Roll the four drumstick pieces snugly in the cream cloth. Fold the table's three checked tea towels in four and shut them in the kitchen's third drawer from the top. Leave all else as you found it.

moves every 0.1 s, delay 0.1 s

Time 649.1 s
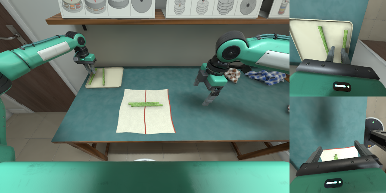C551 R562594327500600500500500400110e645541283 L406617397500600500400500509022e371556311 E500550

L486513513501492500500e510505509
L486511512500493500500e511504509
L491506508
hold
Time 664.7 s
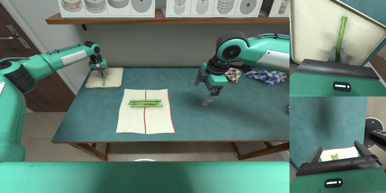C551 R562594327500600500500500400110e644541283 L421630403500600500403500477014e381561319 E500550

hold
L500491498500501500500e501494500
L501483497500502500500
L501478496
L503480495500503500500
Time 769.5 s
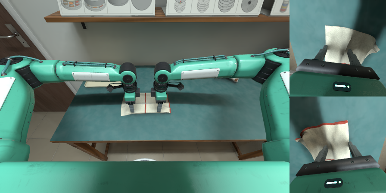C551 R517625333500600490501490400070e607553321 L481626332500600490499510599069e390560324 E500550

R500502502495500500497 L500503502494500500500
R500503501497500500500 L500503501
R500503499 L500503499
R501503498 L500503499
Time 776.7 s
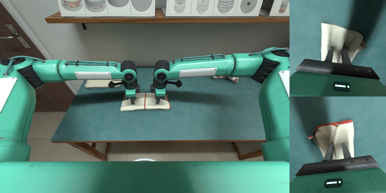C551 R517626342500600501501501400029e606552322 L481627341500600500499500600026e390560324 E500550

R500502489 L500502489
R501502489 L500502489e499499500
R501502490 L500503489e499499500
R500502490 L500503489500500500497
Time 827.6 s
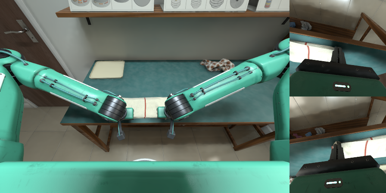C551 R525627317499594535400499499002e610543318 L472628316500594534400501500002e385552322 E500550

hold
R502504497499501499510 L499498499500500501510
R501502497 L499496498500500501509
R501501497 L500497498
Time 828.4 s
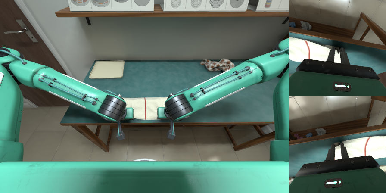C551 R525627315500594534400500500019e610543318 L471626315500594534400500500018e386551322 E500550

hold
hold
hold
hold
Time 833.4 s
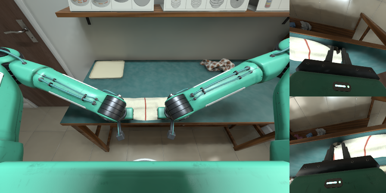C551 R526626315500594534400500500033e610542318 L471626315500594534400500500033e385551321 E500550

R500481499493500500507e507482491 L500481500493500500507
R499476500491500500500e508481490 L500477500491500500500e491482492
R499477500491500500500e508486491 L500477500491500499500e492483491
R500486500494500500500 L500485500
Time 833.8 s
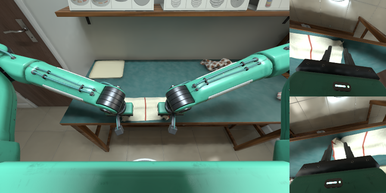C551 R525618315500597525400500500040e613535314 L471619315500597524400500500040e382544319 E500550

L500495500498500500500
hold
hold
R500499499
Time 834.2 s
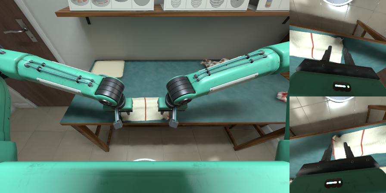C551 R525616316500598521400500500040e614534314 L471616315500598521400500500040e382543318 E500550

hold
R499499501499496500503 L501499501499504500503
R499498505498490499500 L502498504498510501500
R498497507498485498500 L502497508498515502500
R498496508498483498500 L502496509498517502500
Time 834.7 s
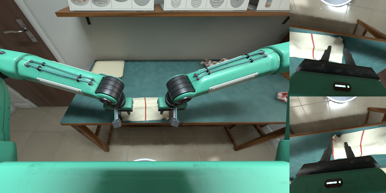C551 R525616317499598519400501491043e614534313 L472616317501598519400499509043e381543318 E500550

R498496508497483498504 L501496509497517502503
R498496509497483498500 L502496508497517502500
R498497508497483498500e500499500 L502497508498517502503
R498497508497483498500e500497500 L502497508498517502500
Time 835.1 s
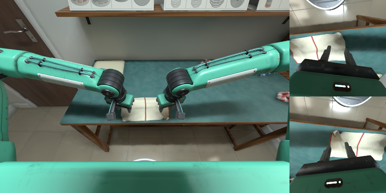C551 R524615321498599515406503466047e615534313 L473615321503599514406497534049e380542317 E500550

R498497508498483498504 L502497508497517502500
R498497508498483498500 L502497509497517502500
R498496509497483499500 L502496509498517501504
R498496508497483499500 L502496508498517501500e503499501
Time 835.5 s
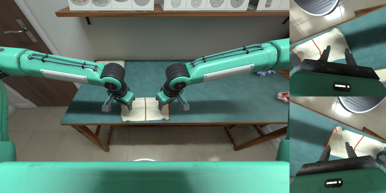C551 R524614325497599510418503443051e615534313 L474614325503600510418497557053e380543317 E500550

R498497508498483498505 L502496508498517502500e504497502
R498497508498483498500 L502497508498517502500
R498497508497483498500 L502497509497517502505
R498496508497483498500 L502497509497517502500
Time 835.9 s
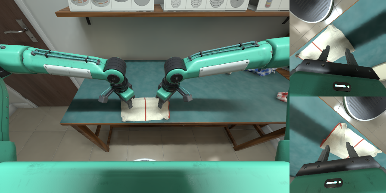C551 R523613329497600505435502424056e614535314 L474613328503600505434498576058e382542318 E500550

R498496508498483498504 L502496508498517502500
R498496509498483498500e493499504 L502497508498516502500
R497497508498484498503e491499505 L503497508498516502504
R495498508499485499500e493501505 L504498508499516501500
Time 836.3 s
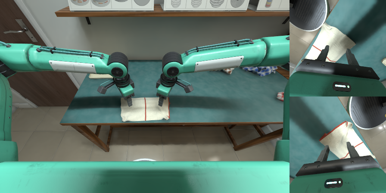C551 R522611333500600500456500410063e611535316 L475611333500600501455500589062e385542320 E500550

R494499508500485500500e493503505 L505499508500515500503
R494499508500485500500 L506500508500514500500
R494499508500485500505 L507499508500514500500
R494500507500485500500 L507499508501515500500
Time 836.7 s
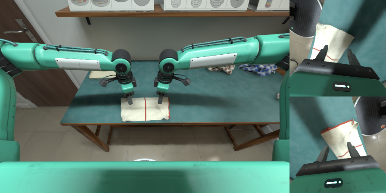C551 R520611336500600500476500403068e608536317 L478611336500600499476501597065e387543321 E500550

R494500508501486500500 L506499508501515500505
R494499508501486500500 L506499508501515500500e508500504
R495498506500489500500 L505499506500511500500
R498499502500494500500 L503499502500505500500
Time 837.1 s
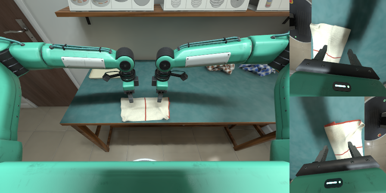C551 R517611340500600500497500400068e606537319 L481611340500600500497500600070e390543323 E500550

R500499500500498500503
hold
hold
hold
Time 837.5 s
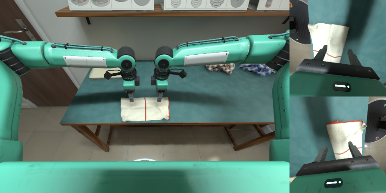C551 R517611341500600500501500400071e606537319 L481611340500600500499500600070e390543323 E500550

hold
R500509499500500500517 L499508499500500500518
R499518499500500500535e496508504 L500518498500500500536
R499523499 L500523497500499500500
R499521500501499500500 L500522497
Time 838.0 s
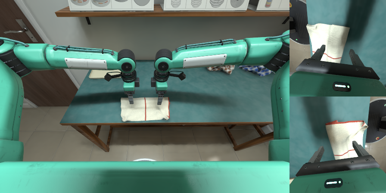C551 R517616340500600499501499400106e605540320 L481616340500600500499500600104e390547323 E500550

R499519499 L500519497
R499516499 L500516498
R500515499 L500515499
R500514499 L500514500
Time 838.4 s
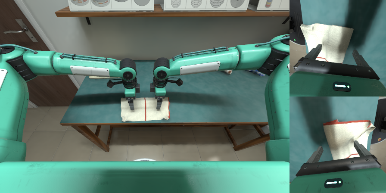C551 R516624341500600500501500400106e604544322 L481624339500600500499500600106e391551324 E500550

R500510500 L500510500
R500506501 L500506501
hold
hold
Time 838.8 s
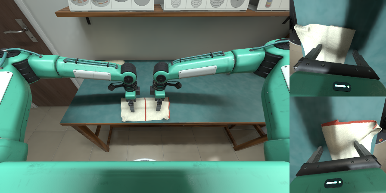C551 R516629341500600500501500400106e604546322 L481629340500600500498500600106e391553324 E500550

hold
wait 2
L501499499
hold
hold
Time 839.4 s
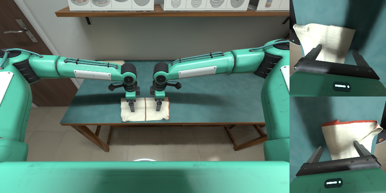C551 R516629341500600500501500400106e604546322 L481629340500600500499500600106e391553324 E500550

hold
R500499503 L500499503e503496501
R500499507 L500499507e502499501
R500499509 L500499509e502500501
R500499509e498499501 L499500508
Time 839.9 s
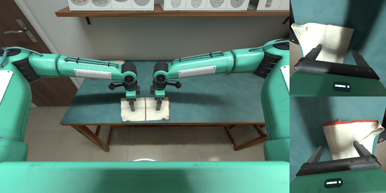C551 R516629343500600500501500400106e603547322 L481628342500600500499500600106e392552325 E500550

R500499508e498499501 L499499508
R500499507e498499501 L500499507
R500499507 L500499507
R500499507 L500498506
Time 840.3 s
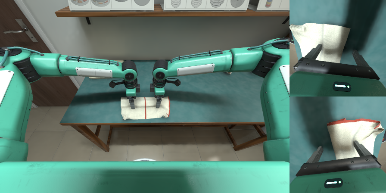C551 R516628347500600500501500400106e602546323 L481628345500600500499500600106e393552325 E500550

L500499504
L500499501
hold
hold
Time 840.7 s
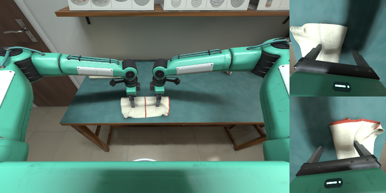C551 R516628348500600500501500400106e602546323 L481628347500600500499500600106e393552325 E500550

R500499497500500500496 L500499497500500500496
R500499495 L500499495
R500499493500500500496 L500499494501500500496
R500499493 L500499493
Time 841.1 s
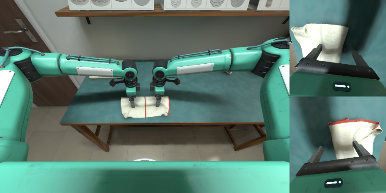C551 R516628347500600500501500400098e602546322 L481628346500600500498500600098e392552325 E500550

R500499493500500500496 L500500493500500500496
R500499493 L500500494
R500499493500500500496 L500499494500500500496
R500499494 L500499494
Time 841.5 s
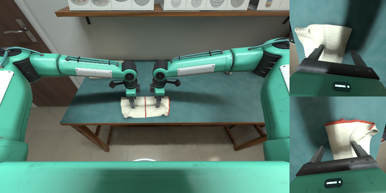C551 R516628344500600500501500400090e603546322 L481628344500600500498500600090e392552325 E500550

R500499496500500500496 L500499496500500500496
hold
R500500500500500500496 L500499500500500500496
hold
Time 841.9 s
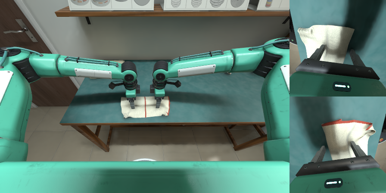C551 R516628343500600500501500400082e603546322 L481628342500600500498500600082e392552325 E500550

R500499499500500500496 L500499500500500500496
R500499499
R500499499500500500496 L500499500500500500496
hold
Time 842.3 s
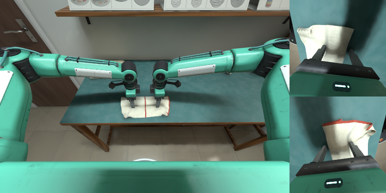C551 R516628343500600500501500400074e603546322 L481628343500600500498500600074e392552325 E500550

R500499499500500500496 L500499499500500500496
hold
R500499500501500500496 L500500499500500500496
hold
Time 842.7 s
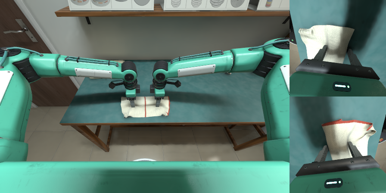C551 R516628343500600500501500400066e603546322 L481628343500600500498500600067e392552325 E500550

R500499499500500500495 L500499499500500500496
hold
hold
hold
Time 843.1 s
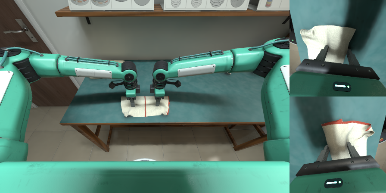C551 R516628343500600500501500400061e603546322 L481628343500600499498501600063e392552325 E500550

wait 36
R500500499500500500497 L500500500501500500496
hold
R500499500 L500499500
R500499500500500500497 L500499500500500500497
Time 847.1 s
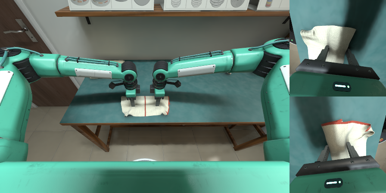C551 R516628343500600500501500400058e603546322 L481628343500600500498500600059e392552325 E500550

hold
L500499500
R500499500 L500499500500500500497
hold
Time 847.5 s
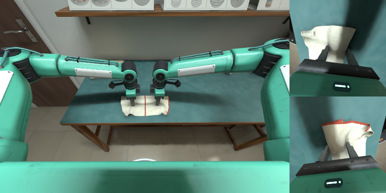C551 R516628344500600500501500400055e603546322 L481628343500600500498500600054e392552325 E500550

R500499500 L500500500
R500499500501500500497 L500500500500500500497
hold
R500500500500500500500 L500499500
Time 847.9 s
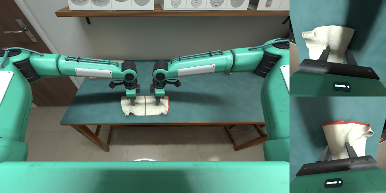C551 R516628344500600500501500400052e603546322 L481628343500600500498500600052e392552325 E500550

hold
hold
hold
R501499500500500500497
R501499500500500500496 L500499500
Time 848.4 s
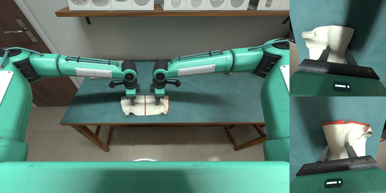C551 R516628344500600500501500400052e603546322 L481628344500600500498500600051e392552325 E500550

R500499500501500500490
hold
R500499499500500500510
hold
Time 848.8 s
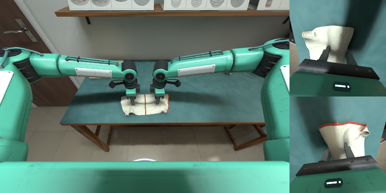C551 R516628344500600500501500400042e603546322 L481628344500600500498500600051e392552325 E500550

hold
hold
hold
hold
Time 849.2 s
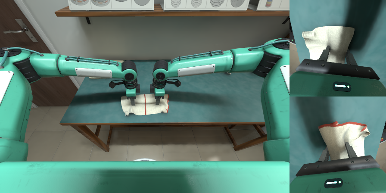C551 R516628344500600500501500400052e603546322 L481628344500600500498500600051e392552325 E500550

R500499502500500500509 L500499502500500500510
R500499504500500500518 L500499504500500500519
R500499505 L500499505
R500499505500500500510 L500499505501500500510
